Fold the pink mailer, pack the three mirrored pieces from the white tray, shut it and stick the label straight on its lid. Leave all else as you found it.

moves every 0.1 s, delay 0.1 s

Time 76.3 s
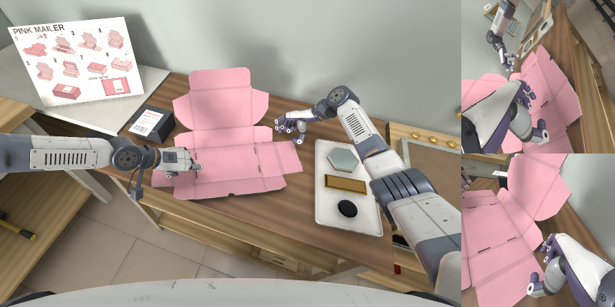C555 R552655377475591468428505570029t516517607i516578607m507544574r490541566l479540559e589603297 L464655342507597524402511485030t516484607i516422607m506456574r490460566l478461559e381564292 E500555

R504504487513478503500 L473504507495502496500e491520481
R504504487513477503500 L473504508495503496500e495514487
R504505486513477503500 L474504510494503497500
R504505486513478503500 L474505510494502497500
R505505485513478503500 L474505509494502497500
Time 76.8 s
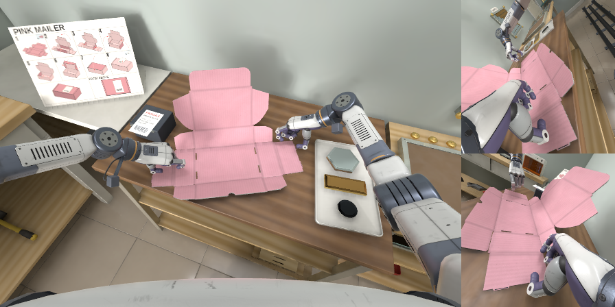C555 R554657371480596482407487534029t516517607i516578607m507544574r490541566l478539560e591605294 L450658346514598513402516488030t516484607i516422607m506456574r490460566l478461559e377573284 E500555

R505504484513477503500 L473504508495503497500
R506504483513477502500 L473504509495503496500
R504504487510483502500 L480504507496502497500
R503502494505492501500 L491502504
L498500501499500500500
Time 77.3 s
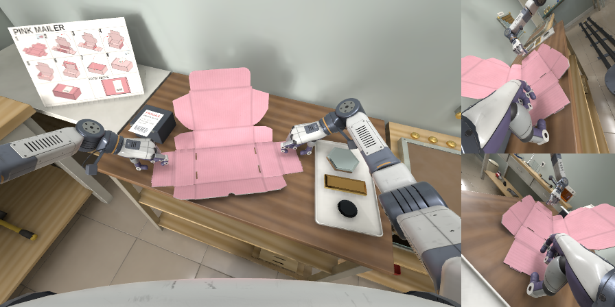C555 R557660363479598497402479492029t516517607i516578607m507544574r490541566l478539560e594607291 L437660350521598503403521490030t516484607i516422607m506456574r490460566l478461559e379578284 E500555

R500500500
hold
hold
R503506503500499500500 L503506500500499500500
R505511505 L506511500
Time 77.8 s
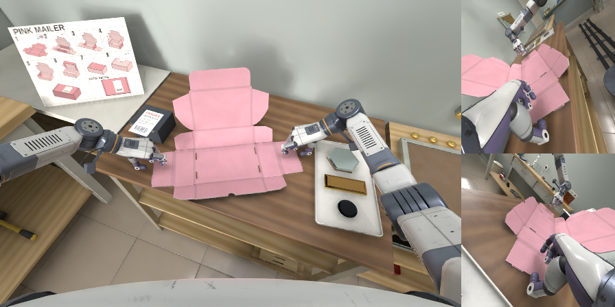C555 R557660363479598498403479490029t516517607i516578607m507544574r490541566l478539560e594607291 L437660350521598502403521490030t516484607i516422607m506456574r490460566l478461559e379578284 E500555

R501511504500499500500 L508512501e506504506
R496509501 L507509502
R492505499 L507504501
R492501498 L508502500
R493500499 L507501501
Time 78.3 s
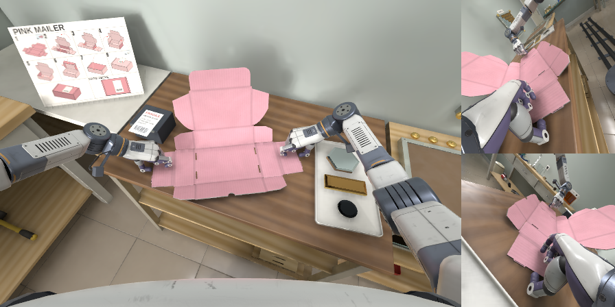C555 R557664364479598498403479489029t516517607i516578607m507544574r490541566l478539560e591606293 L440664351521598502403521489030t516484607i516422607m506456574r490460566l478461559e382580286 E500555

L505501501
R496500501t499501500 L505501501500500500500
R496500500 L505500500
R495497500 L505498500t499497499
R496495500 L505495500
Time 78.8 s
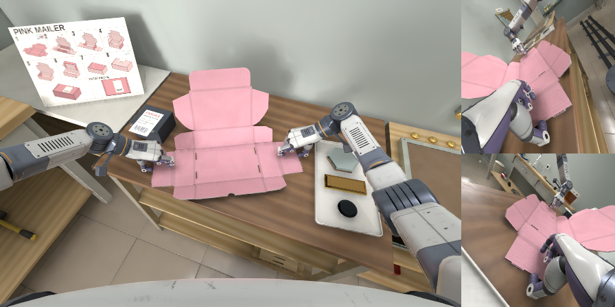C555 R555664364480598498403480489031t517514608i516578607m507544574r490541566l478539560e591607293 L441664351520598503403520489032t517486608i516422607m506456574r490460566l478461559e382580287 E500555

R496493500t499503498 L505493500t499496498
R495491500t499504498 L505491500t499495498
R494488499 L506488500
R492486499t498505498 L508485501t499495498
R489485499t499505497 L511484501
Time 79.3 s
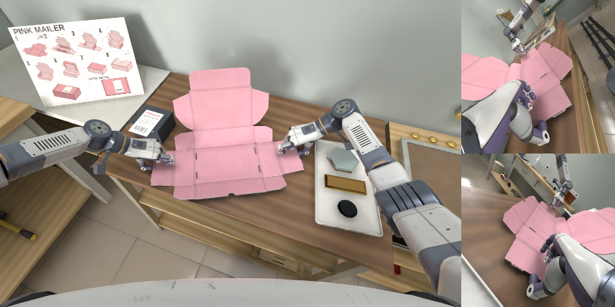C555 R555660364480598498403480489032t516514608i516578607m507544574r490541566l478539560e592607292 L442661351520598503403520489031t516485608i516422607m506456574r490460566l478461559e381578286 E500555

R487485499 L513484501t499496498
R485485499t499504498e502499500 L516485502
R485489499 L516488502
R494499500 L507498501
R504508501t499501499 L496508500
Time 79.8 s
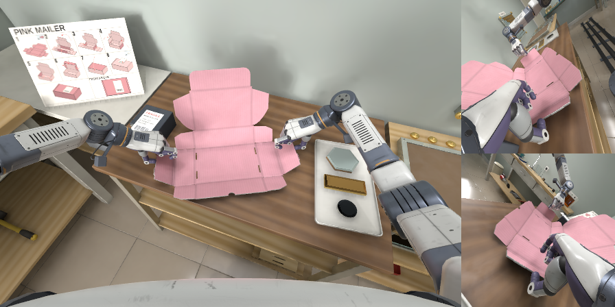C554 R550652364480598498403480489027t516519606i516578607m507544574r490541566l478539560e593607292 L447652352520598503403520489028t516482606i516422607m506456574r490460566l478461559e380574287 E500555

R509513502t499500500 L490514499
R509514502t500499500 L490514499t499500500e500504498
R509512502t500499500 L491512499t500501500
R510509502t500499500 L490509499
R512503502t500498500 L488504498t500501500
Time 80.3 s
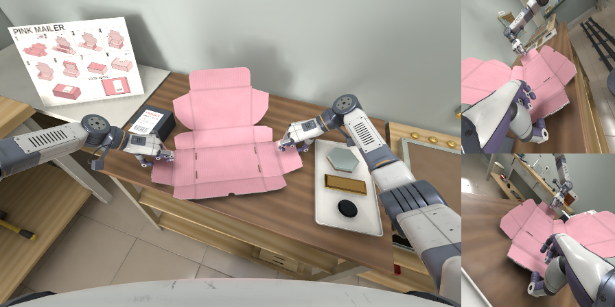C555 R554657364479598498403479489028t515518606i516578607m507544574r490541566l478539560e593606292 L443657351521598502403521489027t515482606i516422607m506456574r490460566l478461559e380576286 E500555

R512499501 L487499498t500502500
R508498500t500498500 L492498499t500502501
hold
Rt501499500
hold
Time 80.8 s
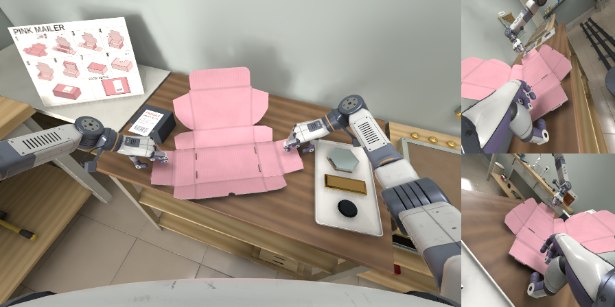C555 R559657364479598498403479489029t515516607i516578607m507544574r490541566l478539560e594605293 L438657351521598503403521489029t515484607i516422607m506456574r490460566l478461559e379576284 E500555

R500500500500501500500 L500499500t500504505i499494508
R501497498499508500500 L504491501502500502500t500509513i499485518
R502495495499515499500 L509484502504499505500t500519516i500476515
R501494491499518499500 L516483504506499506500t501524510
R498494489499518500500 L521488504506500506500t502518503e501487507
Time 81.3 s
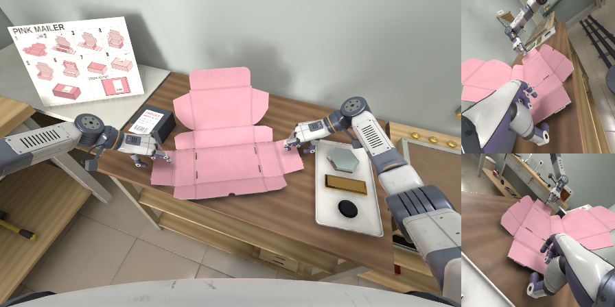C555 R559656363480598499402480500030t516516607i516578607m507544574r490541566l478539560e597607288 L440654351517598505402518489048t516494620i515405624m506456574r490460566l478461559e378574284 E500555

R494495488499518500500 L523495504505500505500t500509500i500496499e505490511
R490496487499518499500 L524500505504500504500t499503500
R486495484499518499500 L525503505503500504500t498501500
R484495482500518499500 L525503504503499503500
R481496479500519500500 L524503503503499503500
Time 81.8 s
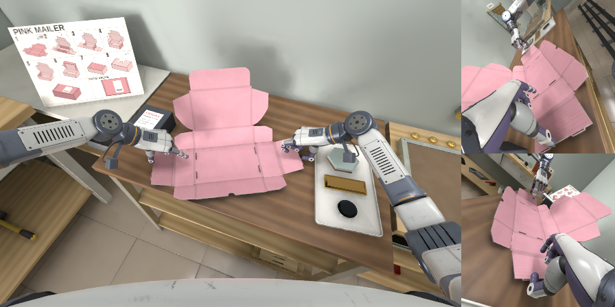C555 R554653356482598504408482536030t516516607i516578607m507544574r490541566l478539560e605615268 L453652354508599514401509490071t515512623i515395624m506456574r490460566l478461559e381570291 E500555

R478497477500519500500 L524504503503500503500
R474497475500518499500 L524504504503500502500
R472498475500518499500 L523504504502500502500e514495516
R470499474500518500500 L524504504502500502500e516493518
R470499474500518500500 L524504504502500502500
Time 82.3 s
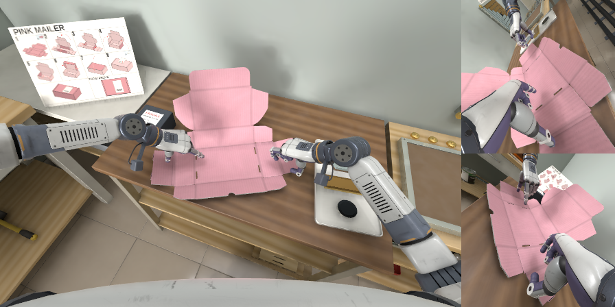C555 R542652344486599510425483564030t516516607i516578607m507544574r490541566l478539560e603622251 L465654356503598519401505490071t515512623i515395624m506456574r490460566l478461559e389568299 E500555

R470501475500518500500 L524504503502499502500
R471503477501519500500 L524503504502499502500
R474505481501519500500 L524503504502500501500
R475507483501519500500 L524503504502500501500
R478509486502518499500 L523503504502500501500e521492515
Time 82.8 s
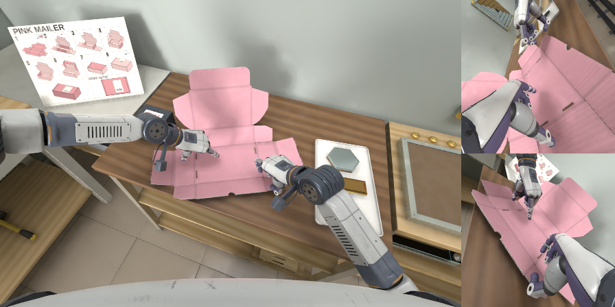C555 R528652332489598515449482584030t516516607i516578607m507544574r490541566l478539560e588630238 L477656358500598522401503489071t515512623i515395624m506456574r490460566l478461559e397566306 E500555

R481511489502518499500e459507473 L524503505502500502500
R484513492501518500500e467504479 L524502506502500502500
R487514495501517500500e473502485 L522504505502499501500
R492509498501510500500e484501492 L513509503
Re494501497 L505514501
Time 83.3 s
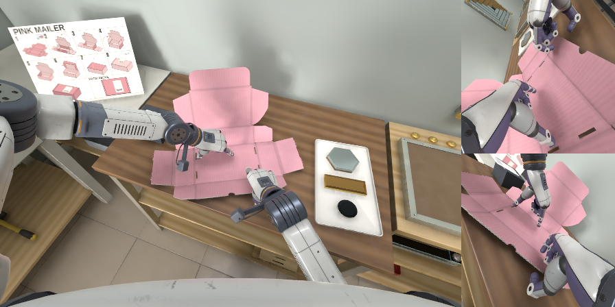C555 R518659327495598520479480596030t516516607i516578607m507544574r490541566l478539560e568635225 L489657361497597525401500489071t515512623i515395624m506456574r490460566l478461559e409563314 E500555

R500501500 L500515500
L500511500
L499507500
hold
hold
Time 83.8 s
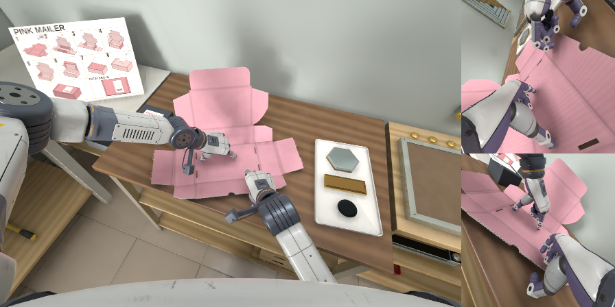C554 R517659327496598520482479596030t516516607i516578607m507544574r490541566l478539560e566635225 L491662362497596526401501488073t514513623i514394623m506456574r490460566l478461559e412566315 E500555

Lt502498501i501500500
hold
Lt503498501i502500500
L498508498
L498512498t504498501
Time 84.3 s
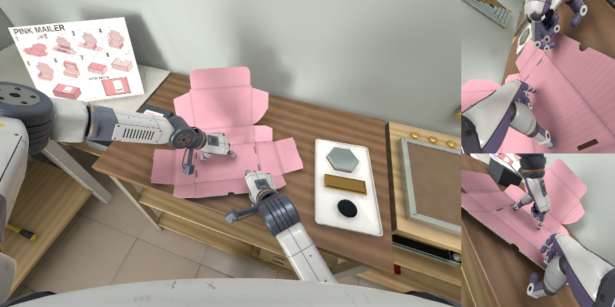C554 R517659327496598520482479596030t516516607i516578607m507544574r490541566l478539560e566635225 L491662362497596526401501488073t513513623i514394623m506456574r490460566l478461559e412566315 E500555

L498514498
Lt505497501i502501500
Li503503501
Lt506496502i503504502
Lt507495502i503506502
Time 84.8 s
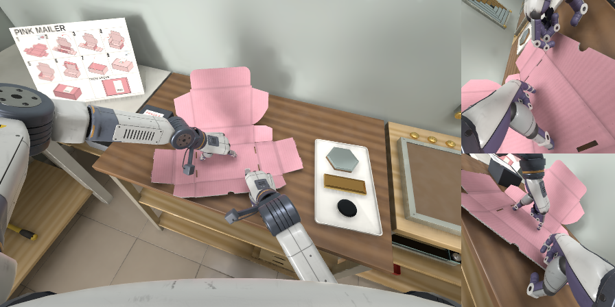C554 R517659327496598521482479596030t516516607i516578607m507544574r490541566l478539560e566635226 L491662363498596527401501488074t513515622i514395623m506456574r490460566l478461559e412567316 E500555

Li503508503
Lt508494502i504509503
R500501502500501500500 Li504510503
Lt508493503i504511503
Lt508492503i503512503
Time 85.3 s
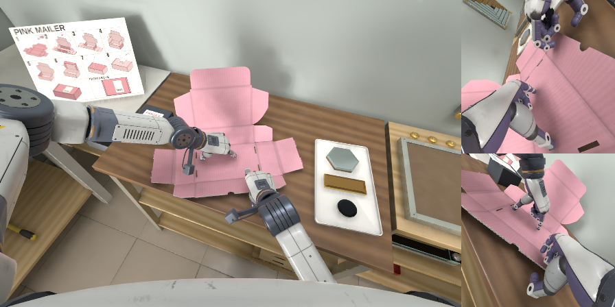C554 R517659327496598521482479596030t516516607i516578607m507544574r490541566l478539560e566635225 L491662363499596527401502489074t513515622i515396624m506456574r490460566l478461559e412567315 E500555

L497514498498500502500t509491503i504513503
Lt509490503
Lt509490503
Lt508489504
Lt508488504
hold
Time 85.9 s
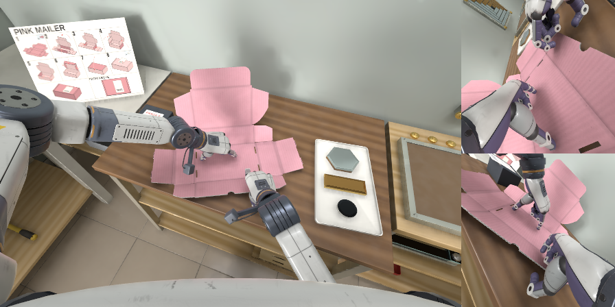C554 R517659327496598521482479596030t516516607i516578607m507544574r490541566l478539560e566635225 L492662363499596527401502489074t515515622i515397624m506456574r490460566l478461559e412567315 E500555

Lt508487504
hold
Lt508487504
Lt508487504
Lt508486504
hold
hold
Lt509485504
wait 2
R498504510e506501513 Lt508484505i503513504
R496506518e510501524
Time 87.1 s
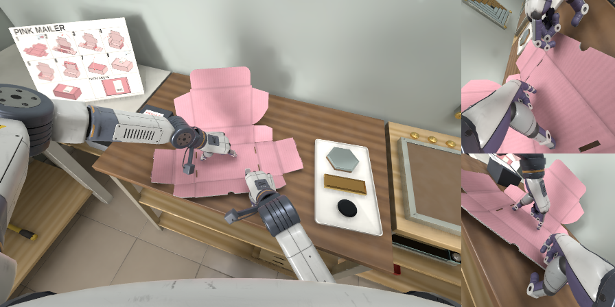C554 R517659327496598521482479596030t516516607i516578607m507544574r490541566l478539560e566635225 L491662363498596527401501489073t515514622i515396624m506456574r490460566l478461559e412567315 E500555

R497505520500501500500e509501525
R498502517e507501521 Lt509484504
R499497514e506500519
R500493513e506499518
R499491512t499500500e506499518
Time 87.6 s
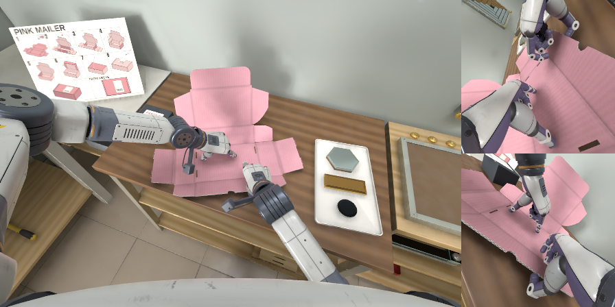C554 R516660335496598521483479596030t516516607i516578607m507544574r490541566l478539560e570635236 L491662363498596527401501489072t515513623i515396624m506456574r490460566l478461559e412567316 E500555

R499490511e506499518
R499490512t499501500e506498519
R499490513e505497519
R499491514t499502499 Lt508483504
R499492515
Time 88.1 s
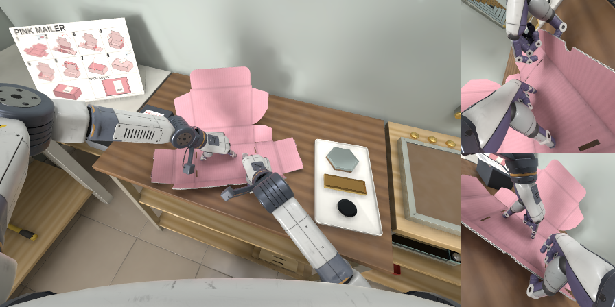C554 R515655340496598521483479596031t516515608i516578607m507544574r490541566l478539560e574634245 L491662363498596527401501489072t515513623i515396624m506456574r490460566l478461559e412567316 E500555

R499494516t499503498
R498495517
R498496517e499498517
R499498517e503496519
R499500518e504495519
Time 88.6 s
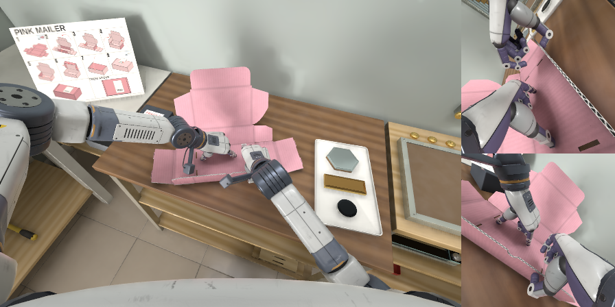C554 R515652347496598521483479596029t516516607i516578607m507544574r490541566l478539560e573634253 L491662363498596527401501488072t515513623i515396624m506456574r490460566l478461559e412567316 E500555

R499501518e503495518
R499503517e501496515 Lt508483504
R499505517
R499507517
R499507516 Lt508482504
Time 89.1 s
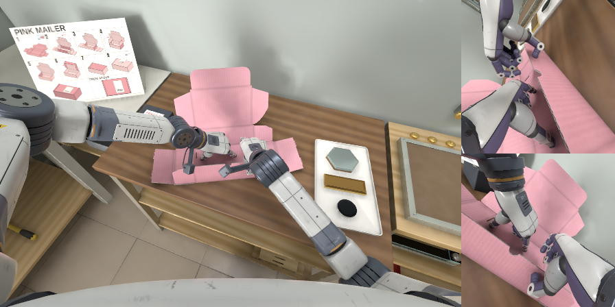C554 R514652354496598521483479596029t516516607i516578607m507544574r490541566l478539560e574632261 L491662363497596527401501488072t515513623i515395624m506456574r490460566l478461559e412567316 E500555

R499505511
hold
Lt508483504
hold
Lt508484504
Rt501500500
R501502502t500496505i499505507
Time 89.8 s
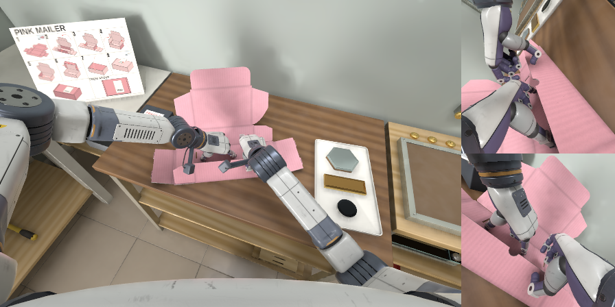C554 R514653357496598521483479596029t515517607i516578607m507544574r490541566l478539560e573631263 L491662363497596527401501488072t515513623i515395624m506456574r490460566l478461559e412567316 E500555

R502498495t500488515i499514517 Lt508485504
R503495486499500500500t499478517i500526515 Li503513503
R505494482498500501500t498474509
R509496483497500503500t499483501
R515500485497500504500t500492499
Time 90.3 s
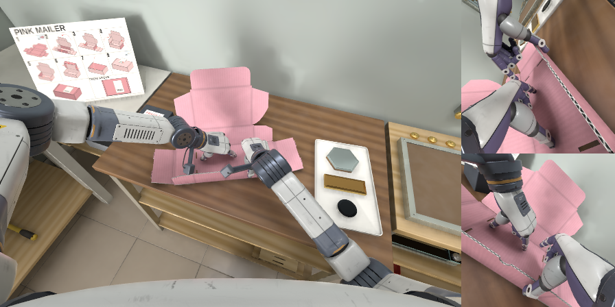C554 R515650351495598520484480597068t515491623i515605624m507544574r490541566l478539560e575632259 L491662363498596527401501488072t515513623i515396624m506456574r490460566l478461559e412567316 E500555

R520503486497500504500
R528504490497499505500 Lt508484504
R534504496497499505500t500501501
R533504500497500507500
R527504502497500509500
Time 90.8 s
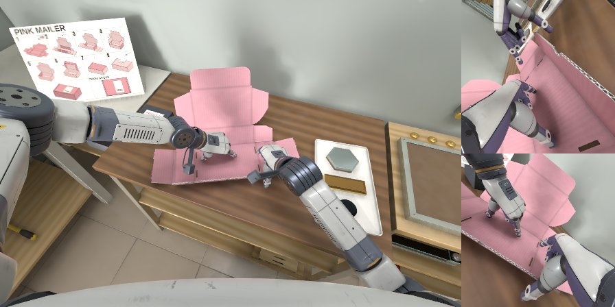C554 R529651345486598515485483597072t515487623i515605624m507544574r490541566l478539560e587630251 L491662363498596527401501489072t515513623i515396624m506456574r490460566l478461559e412567316 E500555

R523503504497500510500
R521503505498500510500
R519503505498500509500
R515502505498500507500
R509501506499500504500
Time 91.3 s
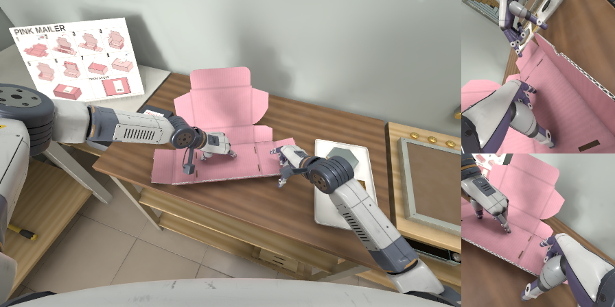C554 R540652346468594511488485598071t515488623i515605624m507544574r490541566l478539560e600624246 L491662363498596527401501489072t515513623i515396624m506456574r490460566l478461559e412567316 E500555

R503501506
R500500505
R499500505
R499501505
R500501505
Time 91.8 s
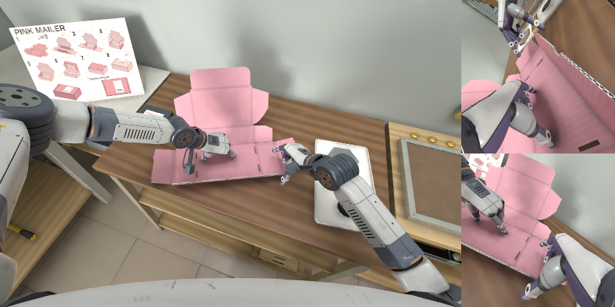C554 R541651347467594511488484598071t515488623i515605624m507544574r490541566l478539560e601624247 L491662363498596527401501489072t515513623i515396624m506456574r490460566l478461559e412567316 E500555

hold
hold
Lt508485504
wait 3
R500502503
R500503504
hold
hold
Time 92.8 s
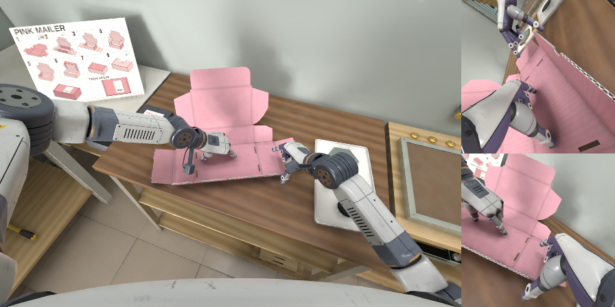C554 R541652348467594511488484598071t515488623i515605624m507544574r490541566l478539560e600624248 L491662363498596527401501488072t515513623i515396624m506456574r490460566l478461559e412567315 E500555

hold
hold
hold
Li502513503
hold
hold
hold
hold
hold
Li503513503
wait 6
Lt509484504
hold
Li504513504
hold
hold
Li503513503
Rt500510501i499495501 Lt508484504
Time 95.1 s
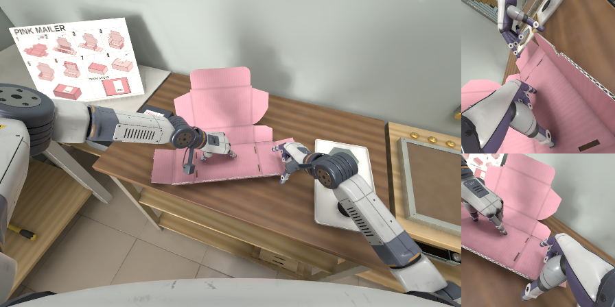C554 R541652348467594511488484598071t515488623i515605624m507544574r490541566l478539560e600624248 L491662363498596527401501489072t515513623i515396624m506456574r490460566l478461559e412567316 E500555

R500503500t500516501i499489502
R501505500t500515499i500485500 L497515497
R500506507t500511494i500487495
R499505515t500511487i500489489 Lt508485504
R496504522t501510484i501489483
R495503526t501506494i501490487
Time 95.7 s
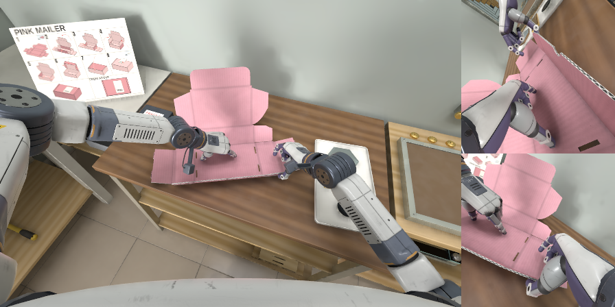C554 R541653350467594511488484598041t515508619i515585620m507544574r490541566l478539560e600624250 L491662363498596527401501489072t515513623i515396624m506456574r490460566l478461559e412567316 E500555

R491501525t501497507i502490493
R487500521t499490514i501490499
R482500515497499502500t499498508i500499499
R480501511495498504500t501517494i501495497m500500498r500500498l501501498
R479501506494498505500t503531482i502490494m500500497r500500497
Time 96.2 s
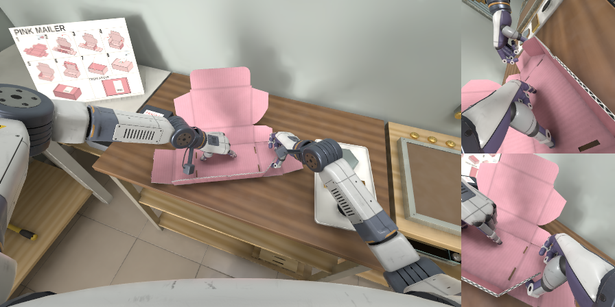C554 R535653360466594509487486598037t514505622i517570608m507544574r490541566l478539560e593625260 L491662363498596527401501488072t515513623i515396624m506456574r490460566l478461559e412567315 E500555

R479502502494498505500t503533480i503484493m500500497l501501497
R481505499494498505500t502519485i502487495m500500497r500500497
R485506498494498505500t502509492i502487497m500500497r500500497l500500498
R489508497494497505500t502504497i501492500m500500497r500500497l500500498
R492508497494497504500t500486506i497511508m500499504r500500502l500499503
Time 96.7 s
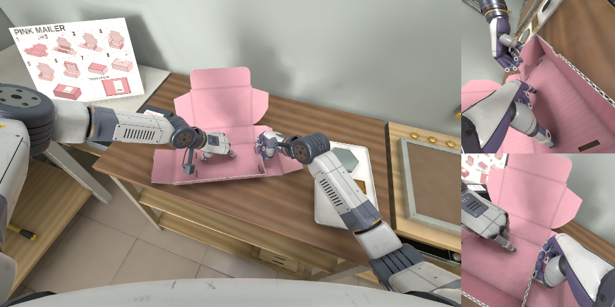C554 R525654360457590498484495599000t517541601i520555600m507544570r490541562l479540556e588626266 L491662363498596527401501488072t515513623i515396624m506456574r490460566l478461559e412567315 E500555

R495508497496499503500t500484506m500499504l500499504
R501507498t500482506i498512505r500500503
R522506500502502503500t500488503m499501502r500500502
R542504505504503507500r500500502
R545502520503503508500t500498500r500500502 Lt508486503
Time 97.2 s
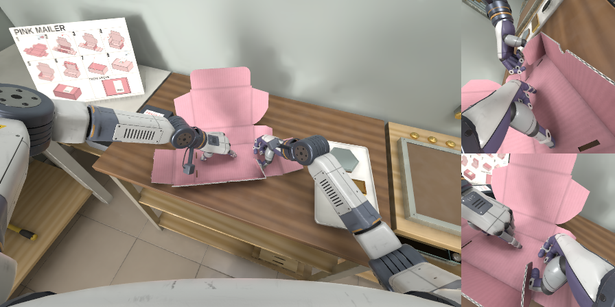C554 R526657358452588493483498598016t517523608i517565608m507543573r490540564l479539559e590626264 L492662363498596527401501488072t515513623i515396624m506456574r490460566l478461559e412567315 E500555

R537501537502502508500t500505499
R527501549501502507500t500507498
R521501553500502506500
R514502554499501505500 Lt508485504
R506504552499501503500
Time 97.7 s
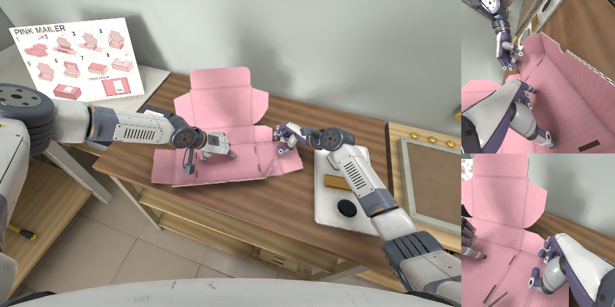C554 R543657376440580499487492599013t517526607i518566608m506544574r490540566l479539559e594620273 L491662363498596527401501489072t515513622i515396624m506456574r490460566l478461559e412567316 E500555

R485506535t500501500 Lt508486503
R468507512 Lt508487503
R475506488 Lt508488503
R493502473 Lt507488503
R497502466501501499500
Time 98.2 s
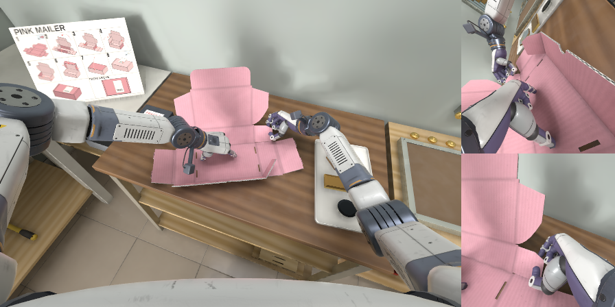C554 R537658388438579499488493599012t517528606i518566608m506544574r490540566l479539559e585617285 L492662363498596527401501489072t515513622i515396624m506456574r490460566l478461559e413567315 E500555

R490501469502501499500
R482498477503502499500i500499499 Lt506488503
R477497486504504499500
R475498492506505499500
R475500497507505499500
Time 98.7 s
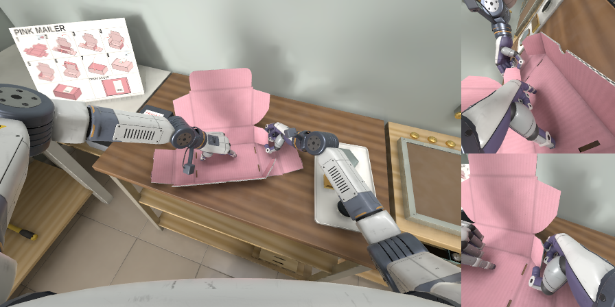C554 R531657374440580505492488599012t518527607i517566607m506544574r490540566l479539559e588624270 L491662363498596527401501488072t515514622i515396624m506456574r490460566l478461559e412567315 E500555

R475502500507504499500t497502499 Lt506489503
R481505503506503498500t499503499 Lt505489503i503512503
R488504503t500501500
R493504503
R496503503500500500500t500499500
